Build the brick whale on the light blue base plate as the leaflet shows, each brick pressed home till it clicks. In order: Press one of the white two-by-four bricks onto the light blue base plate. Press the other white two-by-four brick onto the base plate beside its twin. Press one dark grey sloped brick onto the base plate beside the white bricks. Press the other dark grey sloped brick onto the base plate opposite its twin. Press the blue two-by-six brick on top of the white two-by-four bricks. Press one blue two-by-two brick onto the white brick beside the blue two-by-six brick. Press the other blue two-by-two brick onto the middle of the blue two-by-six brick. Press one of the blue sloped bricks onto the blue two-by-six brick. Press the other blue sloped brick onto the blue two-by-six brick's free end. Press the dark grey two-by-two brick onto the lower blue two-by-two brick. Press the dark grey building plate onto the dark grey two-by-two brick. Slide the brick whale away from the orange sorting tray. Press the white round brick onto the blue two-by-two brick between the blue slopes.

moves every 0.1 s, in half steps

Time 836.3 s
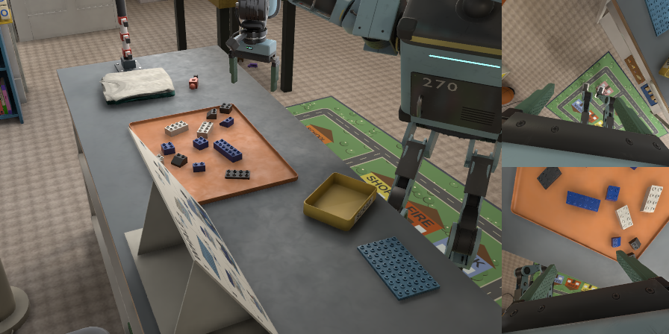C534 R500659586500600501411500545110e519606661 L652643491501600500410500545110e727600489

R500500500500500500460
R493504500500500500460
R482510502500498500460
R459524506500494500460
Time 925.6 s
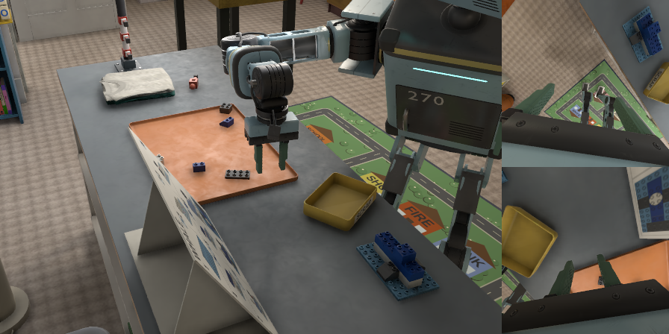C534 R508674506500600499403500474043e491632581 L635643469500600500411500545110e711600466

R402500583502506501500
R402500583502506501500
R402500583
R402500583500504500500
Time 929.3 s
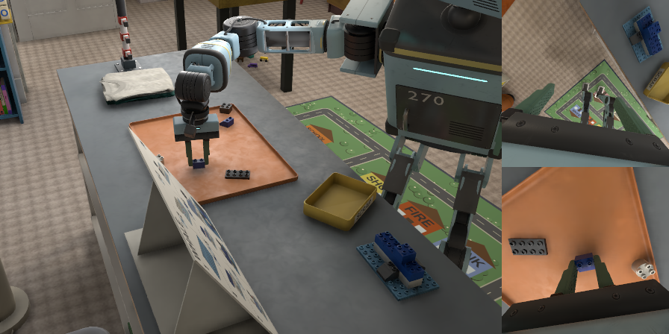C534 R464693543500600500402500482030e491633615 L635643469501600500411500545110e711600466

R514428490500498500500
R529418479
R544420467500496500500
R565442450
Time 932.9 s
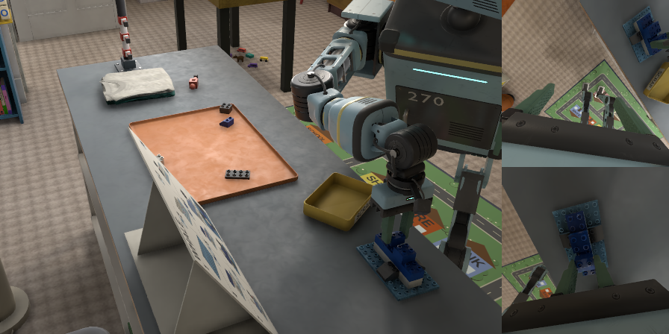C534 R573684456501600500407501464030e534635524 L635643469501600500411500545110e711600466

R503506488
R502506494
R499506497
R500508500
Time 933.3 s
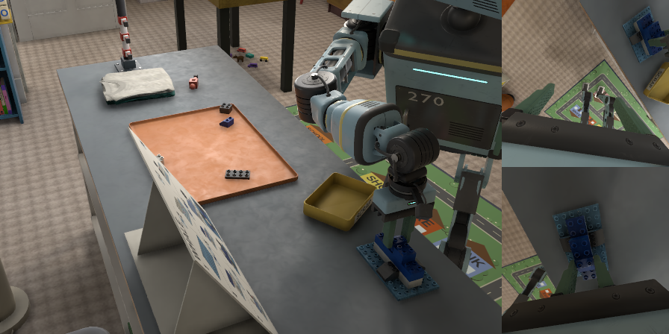C534 R573685455500600500407500464030e536636523 L635643469501600500411500545110e711600466

R500514500
R500520500
R500524500
R500530500
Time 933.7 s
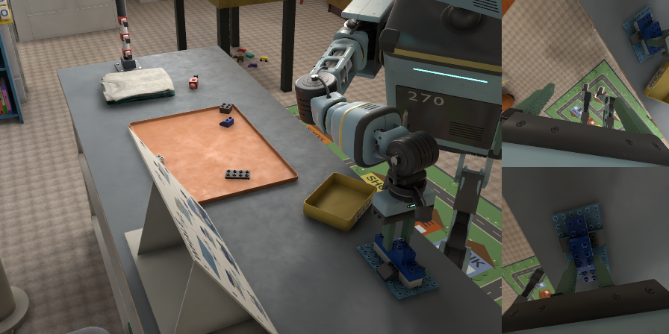C534 R573687455500600500407500464030e536637523 L635643469501600500411500545110e711600466

R499528502
R499526502
R499514502
R499504502
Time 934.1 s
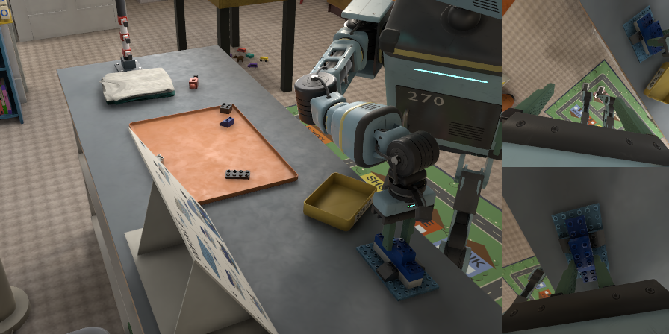C534 R573687455500600500407500464030e536637523 L635643469501600500411500545110e711600466

R500500500
hold
hold
hold
R501500503502500501513
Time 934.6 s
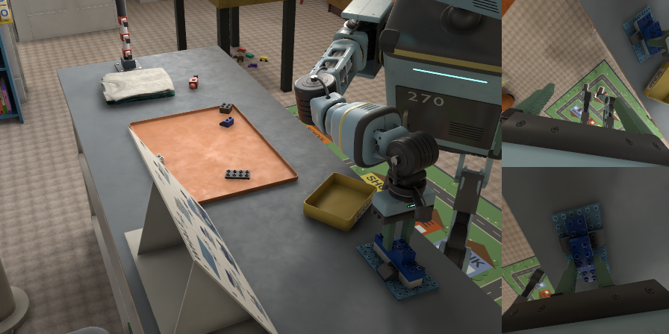C534 R573687455500600500407500464030e536637523 L635643469501600500411500545110e711600466

hold
R500500500
hold
R500498500
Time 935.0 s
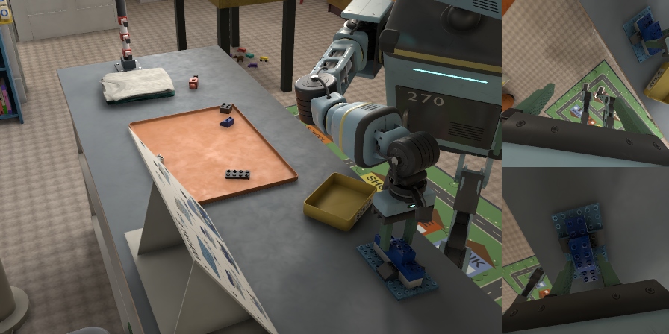C534 R573687455500600500407500464043e537637523 L635643469501600500411500545110e711600466

R499486502e496486502
R497472505500502500500
R488452521500512500500
R473440542500522500500
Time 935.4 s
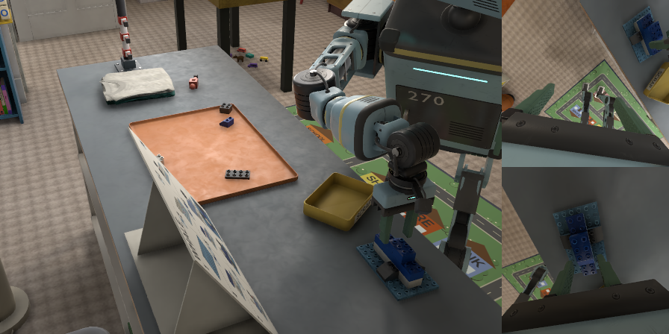C534 R572681457500600500405500467043e534633524 L635643469501600500411500545110e711600466

R453448572500530500500
R439470596500536500500e403498567
R431490608500540500500e402508581
R429498611501544498500e406510591
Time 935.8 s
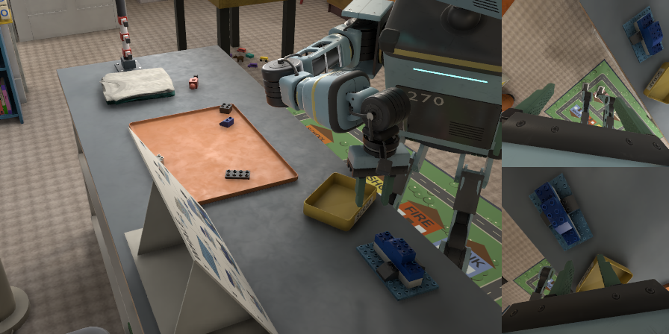C534 R560674475499600499400499492043e516632537 L635643469501600500411500545110e711600466

R431502612501550498500e414508598
R431502612503552499500
R431502612503554499500
R431500612501558498500
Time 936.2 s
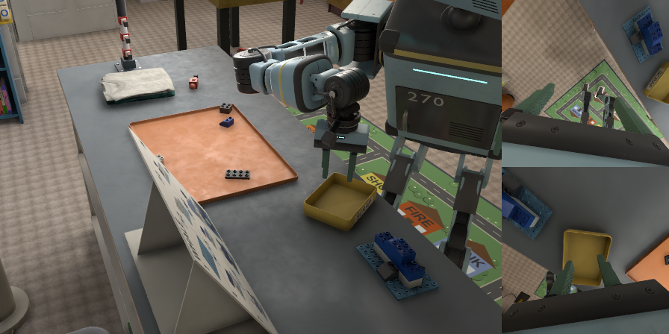C534 R546674499500600499404500529043e499634559 L635643469500600500411500545110e711600466

R429502614501560498500
R431502612503560499500
R432502611503562499500e471488638
R429502611503562499500e483482646
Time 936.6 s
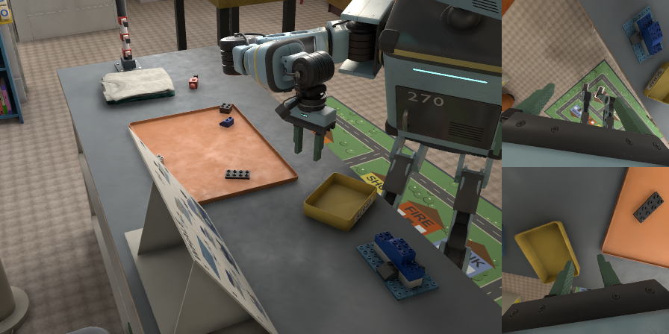C534 R531674523500600500426500568043e490633587 L635643469501600500411500545110e711600466

R429502611500562500500e498482649
R432502611502562501500e511480648
R432500611501562498500
R432498611501560498500
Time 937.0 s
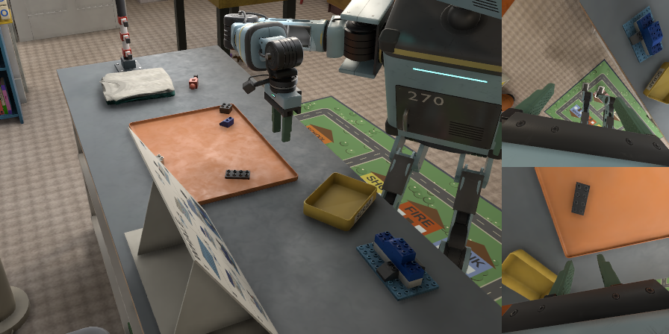C534 R516674546500600500464501593043e492629620 L635643469501600500411500545110e711600466

R432500611500558500500
R430500610502556501500
R430500610502554501500e571476612
R432500611500552500500
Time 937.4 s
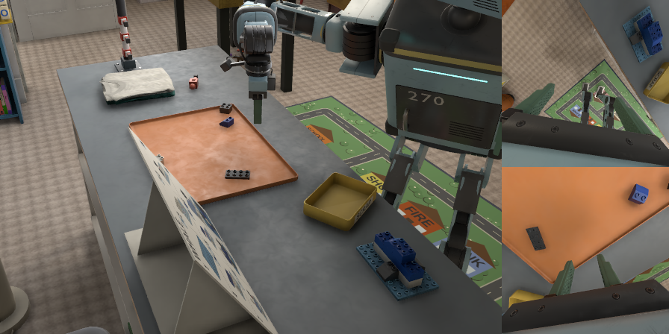C534 R501674570500600500506500600043e506623647 L635643469501600500411500545110e711600466

R432500611500548500500
R430502610502546501500
R432512606500542500500e563486550
R438526598500538500500e552498540
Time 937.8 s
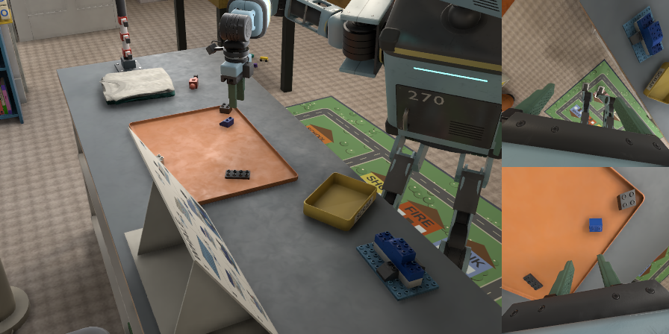C534 R486675594500600500539500592043e521618663 L635643469501600500411500545110e711600466

R454546571500530500500
R473558540502522501500
R489552517502512501500
R498534503
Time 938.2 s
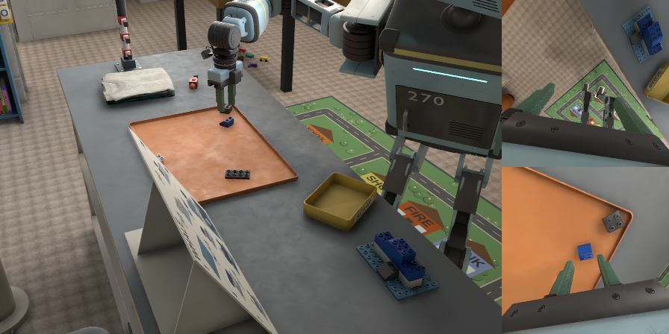C534 R480685604500600500555500584043e525618666 L635643469501600500411500545110e711600466

R500516500
R500506500500500500500
hold
hold
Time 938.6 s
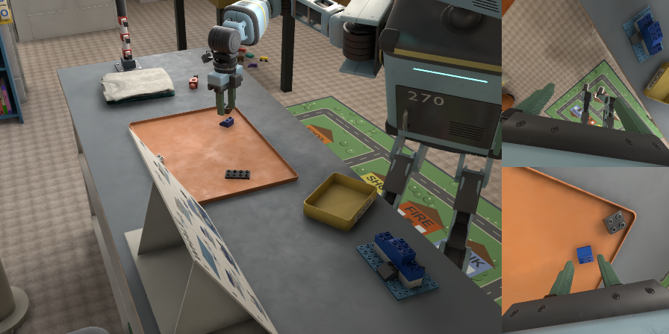C534 R480687605500600500555500584043e525618666 L635643469501600500411500545110e711600466

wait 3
R501508498
R502518497
R502528497
R501532498e493508495
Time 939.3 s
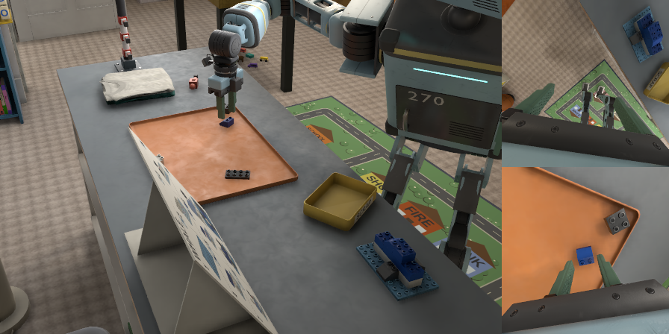C534 R480691604500600500555500584043e524619665 L635643469501600500411500545110e711600466

R500528500e493508495
R498522499e493506495
R500514500
R500508500
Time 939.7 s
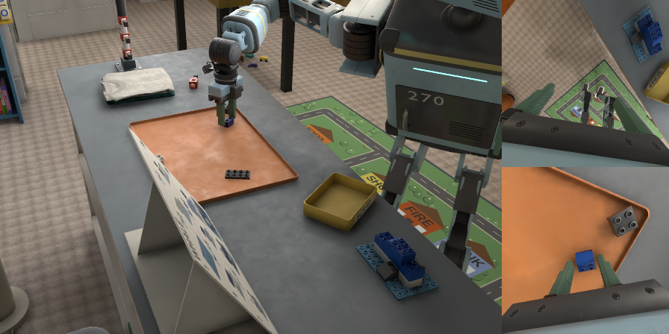C534 R480696604500600500555500584043e523620665 L635643469501600500411500545110e711600466

R500502500
hold
R500500500500500500460
R500500500500500500460
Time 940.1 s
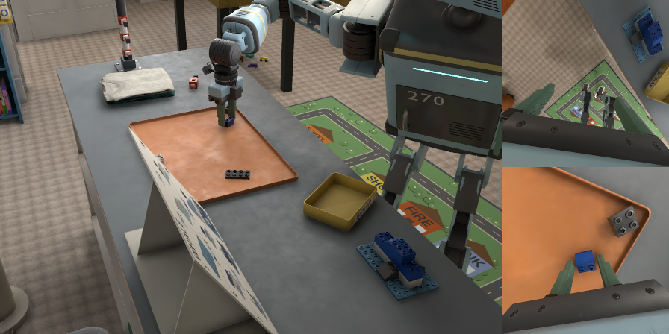C534 R480696604500600500555500584035e523620665 L635643469501600500411500545110e711600466

R500500500500500500465
hold
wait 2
R500486500
R501470498500498500500
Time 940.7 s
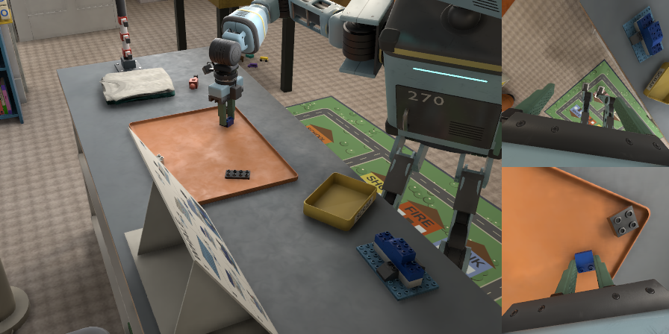C534 R480695604500600500555500584030e523620665 L635643469501600500411500545110e711600466

R507446493500492500500
R511426483500486500500e505500503
R523418467500476500500
R534424446500466500500
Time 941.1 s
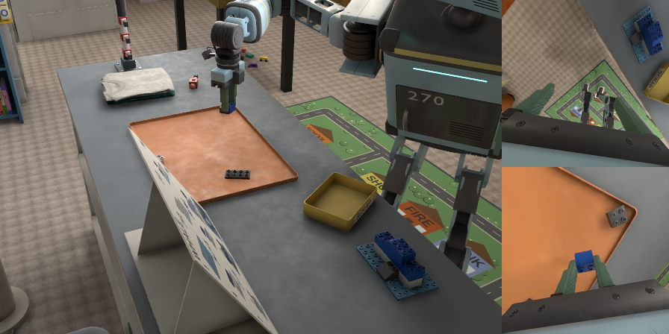C534 R483681600500600499546501589030e524619665 L635643469501600500411500545110e711600466

R551450421503462499500
R562478402501460498500e441512452
R568496394500456500500e432518439
R568500394500454500500e427522426
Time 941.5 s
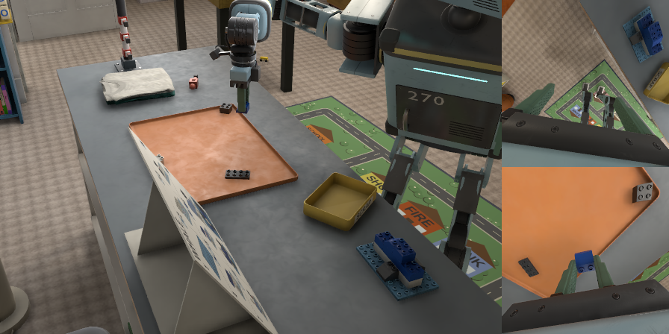C534 R495674581500600500517500599030e513621656 L635643469501600500411500545110e711600466

R568504394500452500500
R566502393498450499500
R568504394498448499500
R567504395500446500500
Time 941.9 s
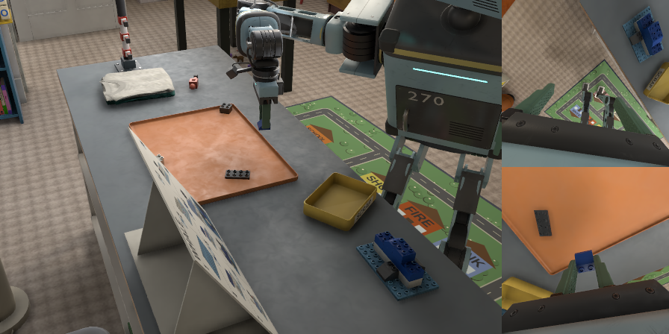C534 R509675558500600500480500598030e497626634 L635643469501600500411500545110e711600466

R568504394500446500500
R568502394500444500500e465526353
R566502393498444499500e480520356
R568502394498444499500e493518357
